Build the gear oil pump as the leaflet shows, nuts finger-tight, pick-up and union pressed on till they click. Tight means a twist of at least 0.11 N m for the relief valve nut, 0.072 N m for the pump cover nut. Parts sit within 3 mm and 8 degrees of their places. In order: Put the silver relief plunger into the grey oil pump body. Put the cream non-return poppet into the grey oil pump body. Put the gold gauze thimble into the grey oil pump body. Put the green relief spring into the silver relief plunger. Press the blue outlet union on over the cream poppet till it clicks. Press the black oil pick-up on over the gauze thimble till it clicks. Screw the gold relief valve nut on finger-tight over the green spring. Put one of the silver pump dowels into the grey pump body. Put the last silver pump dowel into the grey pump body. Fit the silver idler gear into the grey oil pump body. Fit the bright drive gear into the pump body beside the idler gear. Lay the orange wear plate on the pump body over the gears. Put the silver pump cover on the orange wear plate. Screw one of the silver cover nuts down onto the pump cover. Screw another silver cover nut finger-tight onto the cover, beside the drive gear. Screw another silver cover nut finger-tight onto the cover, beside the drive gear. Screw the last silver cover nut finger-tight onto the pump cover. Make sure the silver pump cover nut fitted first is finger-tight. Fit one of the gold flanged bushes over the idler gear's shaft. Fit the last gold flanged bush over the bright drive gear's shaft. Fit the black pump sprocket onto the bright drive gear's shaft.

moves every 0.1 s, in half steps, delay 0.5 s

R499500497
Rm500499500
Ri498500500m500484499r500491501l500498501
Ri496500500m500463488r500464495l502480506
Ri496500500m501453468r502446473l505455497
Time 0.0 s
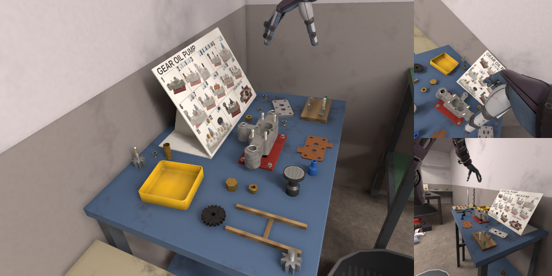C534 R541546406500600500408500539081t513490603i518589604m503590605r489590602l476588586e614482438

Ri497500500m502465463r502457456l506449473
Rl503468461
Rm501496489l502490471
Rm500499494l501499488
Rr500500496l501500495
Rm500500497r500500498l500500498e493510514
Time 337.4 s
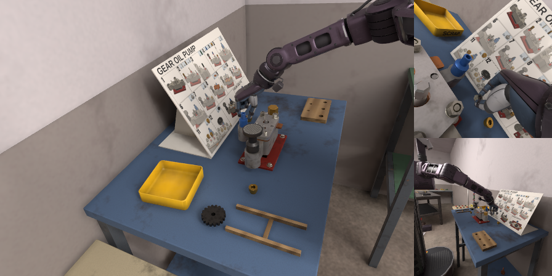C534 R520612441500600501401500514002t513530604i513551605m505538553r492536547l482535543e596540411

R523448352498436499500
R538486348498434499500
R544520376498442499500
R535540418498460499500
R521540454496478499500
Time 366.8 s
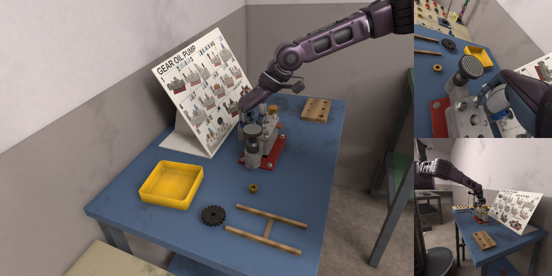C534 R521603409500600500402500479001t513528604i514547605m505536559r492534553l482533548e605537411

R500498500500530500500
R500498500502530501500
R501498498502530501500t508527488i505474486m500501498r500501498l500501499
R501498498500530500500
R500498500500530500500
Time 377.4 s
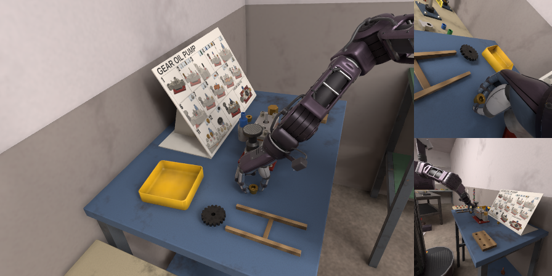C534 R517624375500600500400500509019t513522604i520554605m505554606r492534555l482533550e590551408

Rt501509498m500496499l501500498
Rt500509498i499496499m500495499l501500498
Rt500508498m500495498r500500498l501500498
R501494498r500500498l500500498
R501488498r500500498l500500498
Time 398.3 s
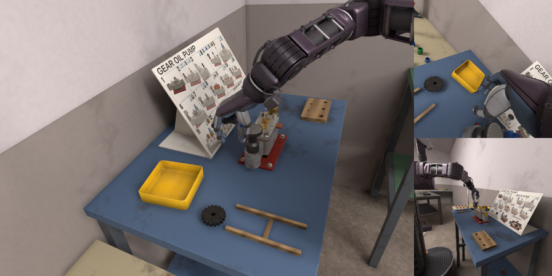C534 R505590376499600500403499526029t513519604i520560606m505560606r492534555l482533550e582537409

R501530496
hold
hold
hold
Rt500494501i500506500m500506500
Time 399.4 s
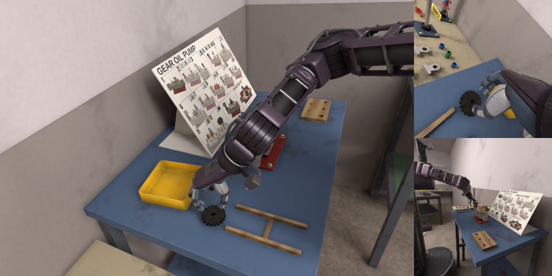C534 R492615355501600500400501509031t513518604i520561606m505562606r492534555l482533550e563553399

hold
R499500497
R501504496
R500510493501500503500
R502516494
R501522496e498506496
R502526497e496506495
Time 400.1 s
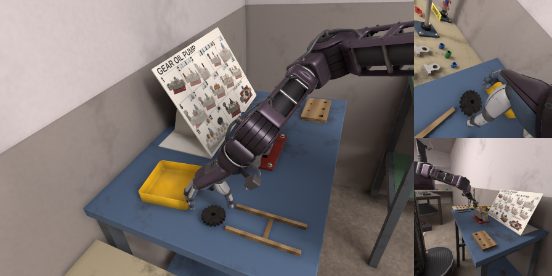C534 R492615355501600500400501509070t512498605i520580605m505581605r492534555l482533550e563553399

R501526496e499512494
R501520496
R501510498
hold
hold
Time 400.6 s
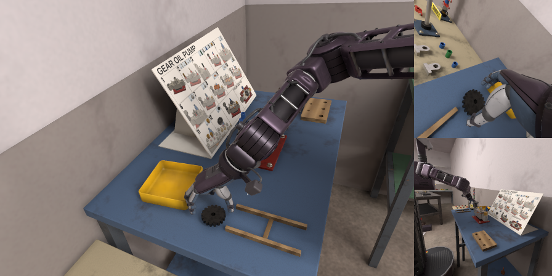C534 R492619354499600500400499509070t512498605i520580605m505581605r492534555l482533550e563555398

hold
Rt500504499i500493500m500495500
hold
Rt500504500i500493500m500495500
Rt500506500i500493500m500495500
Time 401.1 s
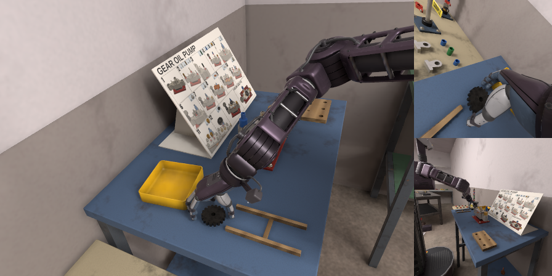C534 R493623354499600500400499509070t512498605i520580605m505581605r492534555l482533550e563557397

Rt500506500i500493500m500495500
Rt500505500i500494500m500495500
Rt500500501i500498500m500495500
Ri499500500m500495500
Rm500495500
Ri500499501m501500500
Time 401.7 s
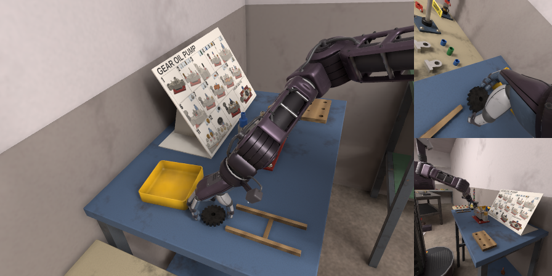C534 R493623354499600500400499509058t513503604i520572605m505575605r492534555l482533550e563557397

Rt500508499i500496500m500498499r500500499
Rt501515499i500492500m500495499r500500498l500500498
Rt501519498i499491499m500492498r500500497
Rt501517499i499491499l501500498
R499494497t501519498i499489498m500490498r500500498l501500498
R499488497r500500498
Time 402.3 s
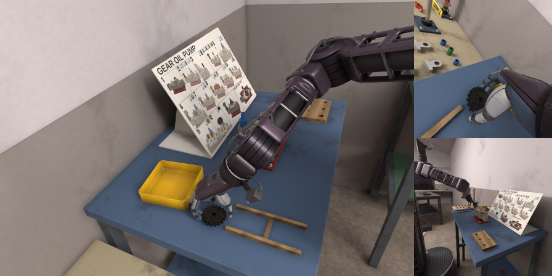C534 R493623354499600500400499509052t513504605i520568605m505569605r492534555l482533550e563557397

R501466498r500500498l500500498
R503440499r500500498l500500498
R508414513500498500500
R521402533500494500500r500501498l500501498
R539398564500488500500e569424548
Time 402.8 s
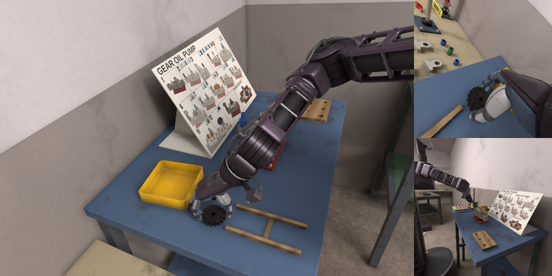C534 R493622354499600500400499509048t513507605i520566605m505568605r492533552l483533547e563557397

R556398592501484498500e600418552
R567400609499482497500e625426547
R571408614498480499500r499501499l500501499e631438534
R571428614500480500500
R570456616500480500500
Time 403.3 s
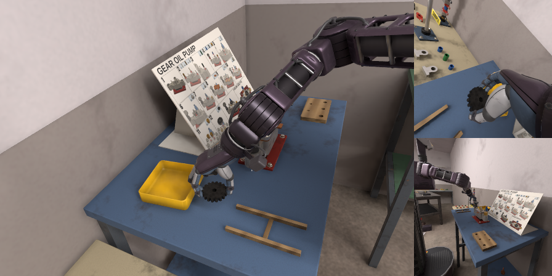C534 R495605359499600500400499506047t513507605i521566605m505567605r492534549l482534544e566548402

R570478619500480500500
R570492619501480498500
R568504615501482498500
R563522604500482500500
R550536581500486500500
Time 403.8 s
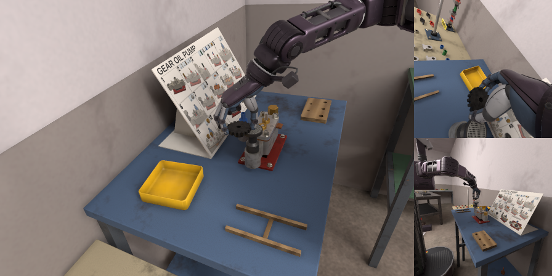C534 R512584387499600500400499490047t513507605i521566605m505567605r492535548l482535543e595532411

R531542552501490498500
R515534524
R504518508
hold
hold
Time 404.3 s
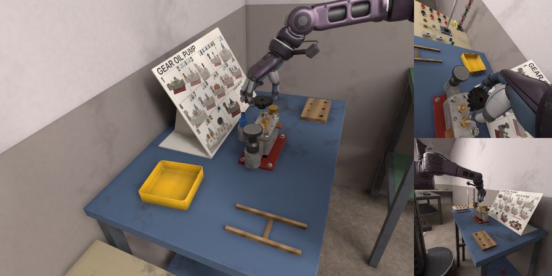C534 R529585415500600499403499474047t513507605i521566605m505567605r491535547l482535543e614533410

hold
R501498496503502502500
R499502494505508503500
R498504492505510503500
R499506494
R501508496
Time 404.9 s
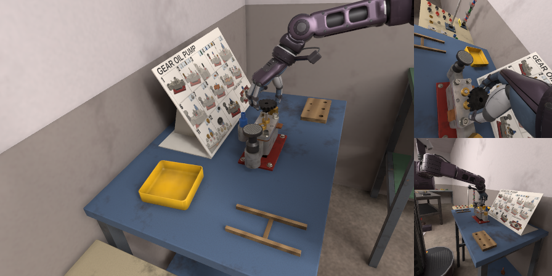C534 R532591421500600500404500471047t513507605i521566605m505567605r491535547l482535543e615534410

R499510497
R499510497
R499508497
R499508497
R499508497
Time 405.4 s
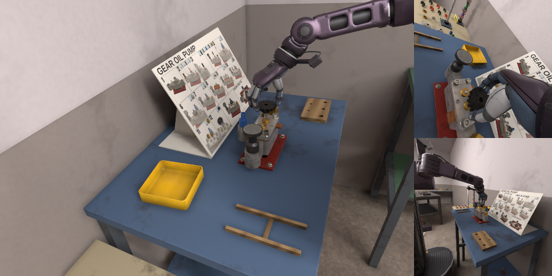C534 R531592420499600503403499476047t513507605i521566605m505567605r491535547l482535543e616534410

R499508497
R499508497
R499508497
R499508497
R499506497t502519498i498491499r500501499
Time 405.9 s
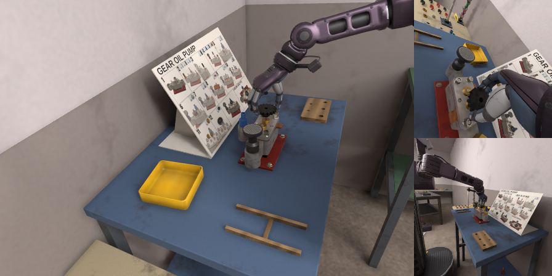C534 R531595420499600503403499476047t513507605i521566605m505567605r491535547l482535543e616535410

hold
hold
hold
R499498497t501510500i500495500m500495500
Rt499500500i501500500m501500500
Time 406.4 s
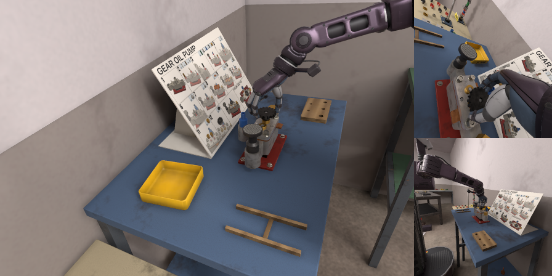C534 R531598420499600503403499476047t513507605i521566605m505567605r491535547l482535543e615536410

Rt500498500i500502500m500502500
Rt500496500i499504500m500504500
Rt500494500i499510500m500509500r500500501l500499501
Rr500498505l500498504
Rt499500500i500505500m500505500r500499504l500499503
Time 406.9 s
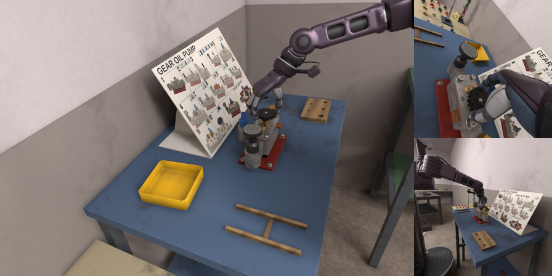C534 R531598420499600503403499476048t513507605i520566605m505567605r492536547l482535543e615536410

Rm500501500r500498504l501498503
Rr500499504l501499504
hold
Rr500501503
Rr500500501
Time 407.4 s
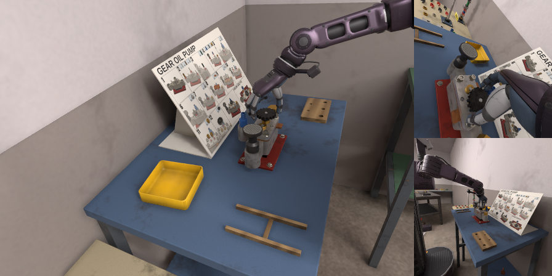C534 R531598420499600503403499476065t513499605i520576605m505576605r492534550l482533545e615536410

R499494497r500500501
R499488497l500500501
R501466498
R501438498
R518416488
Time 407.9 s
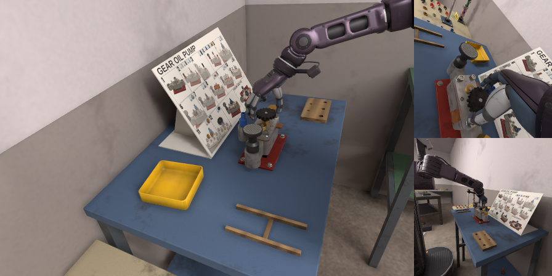C534 R531598420499600503403499476062t512502605i520576605m505577605r492534555l482532549e615536410

R549410473
R583422459
R605448450
R592474455
R551492474
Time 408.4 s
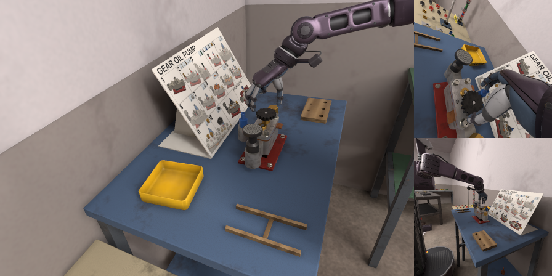C534 R532589420498600503403499476062t512502605i520576606m505577605r492534555l482532550e617534410

hold
hold
hold
hold
hold
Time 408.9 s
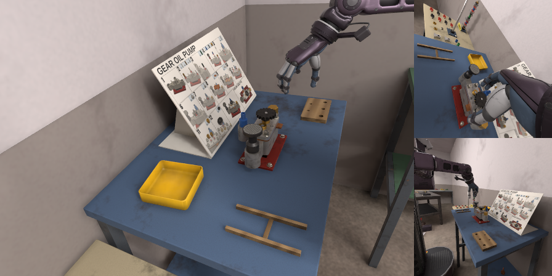C534 R552575411498600503403499476062t512502605i520576606m505577605r492534555l482532550e637532402

Re499506502
hold
hold
hold
hold
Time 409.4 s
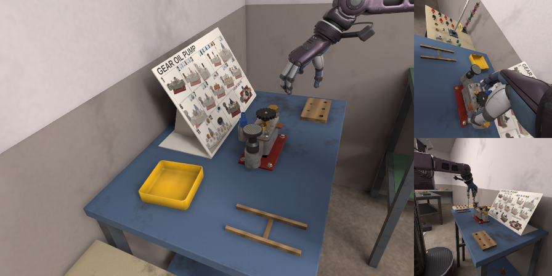C534 R552576410498600503403499476062t512502605i520576606m505577605r492534555l482532550e639532401

hold
hold
hold
hold
hold
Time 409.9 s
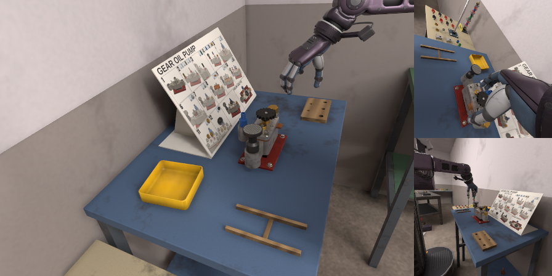C534 R552576410499600503403499476062t512502605i520576606m505577605r492534555l482532550e639532401

hold
hold
hold
hold
hold
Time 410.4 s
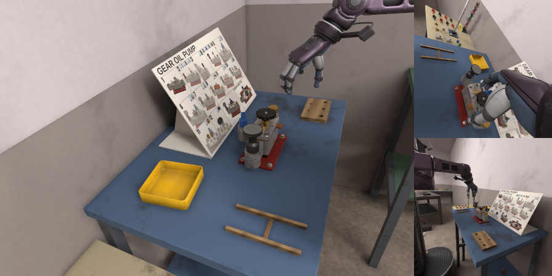C534 R552576410499600503403499476062t512502605i520576606m505577605r492534555l482532550e639532401

done
